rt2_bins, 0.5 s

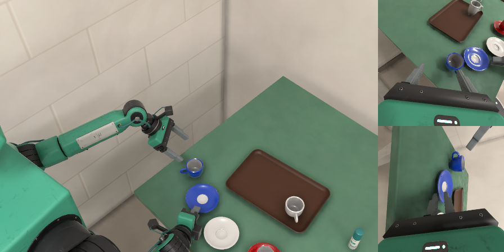R 492 -152 31, 83 27 -49, 46 15 87, 16. L 640 20 81, 30 -62 -72, -90 -44 1, 84. Camera -41 -619 1326, 48 42 -77, 62 -79 -5

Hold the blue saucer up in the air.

0 139 132 122 128 128 130 218 117 107 127 129 129 60 60
